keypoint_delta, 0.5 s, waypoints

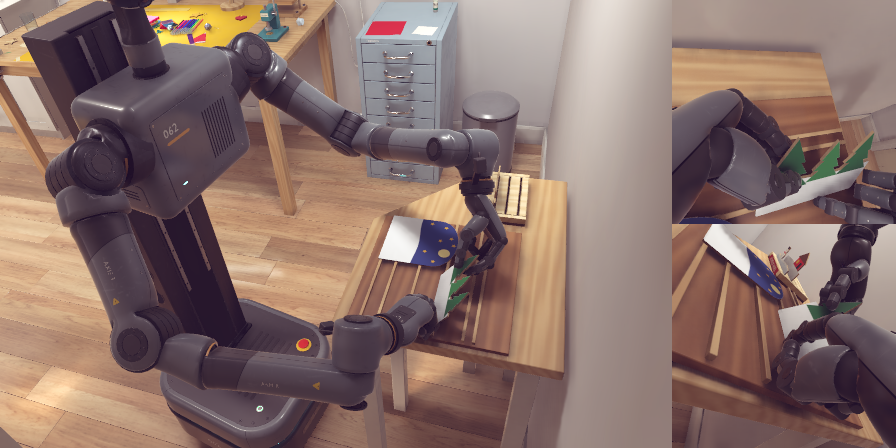R 67 802 596, 30 94 16, 59 -31 74, 0, tips 35 77 94, 29 109 121, 6 40 65, -13 37 59. L 165 729 691, -62 56 -55, -77 -55 31, 5, tips 17 -35 123, 24 -57 124, 6 -57 124, -13 -40 66. Base. Camera 805, -7 65 75, 99 11 0

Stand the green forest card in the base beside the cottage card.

R497493500499500498500501498t501500500i500500499m500500500r500500500 L501499499504503499495497502t501487496i500508498m500508497r500499499 B500500500
